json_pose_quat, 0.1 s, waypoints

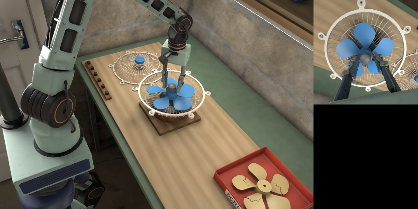R 497 100 173, 0 0 -100, -66 75 0, 46. Base. Camera 6 -619 913, 36 61 -70, 88 -47 5
{"arm": {"position": [0.497, 0.100, 0.173], "rotation": [0.000, -0.351, 0.936, 0.001], "gripper": 0.046}, "base": [0.000, 0.000, 0.000]}

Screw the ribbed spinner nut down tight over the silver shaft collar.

{"arm": {"position": [0.497, 0.099, 0.173], "rotation": [0.000, -0.493, 0.870, 0.000], "gripper": 0.006}, "base": [0.000, 0.001, 0.000]}
